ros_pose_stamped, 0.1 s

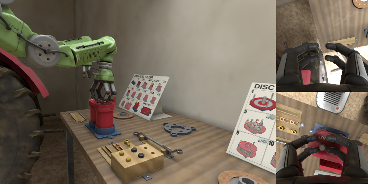R 460 -22 957, -13 -4 -99, -32 95 0, 18, tips 18 -17 131, 18 17 131, -18 17 130, -18 -17 131. L 528 458 1032, 0 0 -100, -24 -97 0, 15, tips 19 15 131, 18 -16 131, -18 -15 131, -18 16 131. Base. Camera 195 -734 1109, 54 83 -14, 84 -54 2
right_pose: {position: {x: 0.4599, y: -0.0218, z: 0.9568}, orientation: {x: 0.164, y: -0.984, z: 0.011, w: 0.069}}
right_gripper: {position: 0.0179}
right_thumb: {thumb_x: 0.0184, thumb_y: -0.0171, thumb_z: 0.1309}
right_index: {index_x: 0.0184, index_y: 0.0168, index_z: 0.1307}
right_middle: {middle_x: -0.0184, middle_y: 0.0169, middle_z: 0.1304}
right_ring: {ring_x: -0.0184, ring_y: -0.0167, ring_z: 0.1306}
left_pose: {position: {x: 0.5285, y: 0.4581, z: 1.0321}, orientation: {x: 0.993, y: -0.119, z: -0.002, w: 0.002}}
left_gripper: {position: 0.0150}
left_thumb: {thumb_x: 0.0187, thumb_y: 0.0155, thumb_z: 0.1307}
left_index: {index_x: 0.0184, index_y: -0.0155, index_z: 0.1310}
left_middle: {middle_x: -0.0184, middle_y: -0.0154, middle_z: 0.1306}
left_ring: {ring_x: -0.0184, ring_y: 0.0157, ring_z: 0.1308}
base: {forward: 0.0000, left: 0.0000, turn_left: 0.000}

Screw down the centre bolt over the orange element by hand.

right_pose: {position: {x: 0.4642, y: -0.0290, z: 0.9571}, orientation: {x: 0.385, y: -0.920, z: 0.026, w: 0.065}}
right_gripper: {position: 0.0147}
right_thumb: {thumb_x: 0.0184, thumb_y: -0.0141, thumb_z: 0.1309}
right_index: {index_x: 0.0184, index_y: 0.0138, index_z: 0.1307}
right_middle: {middle_x: -0.0184, middle_y: 0.0139, middle_z: 0.1304}
right_ring: {ring_x: -0.0184, ring_y: -0.0137, ring_z: 0.1306}
left_pose: {position: {x: 0.5288, y: 0.4583, z: 1.0319}, orientation: {x: 0.993, y: -0.119, z: -0.002, w: 0.002}}
left_gripper: {position: 0.0151}
left_thumb: {thumb_x: 0.0187, thumb_y: 0.0159, thumb_z: 0.1307}
left_index: {index_x: 0.0184, index_y: -0.0156, index_z: 0.1309}
left_middle: {middle_x: -0.0184, middle_y: -0.0147, middle_z: 0.1306}
left_ring: {ring_x: -0.0184, ring_y: 0.0158, ring_z: 0.1308}
base: {forward: 0.0000, left: -0.0001, turn_left: 0.000}
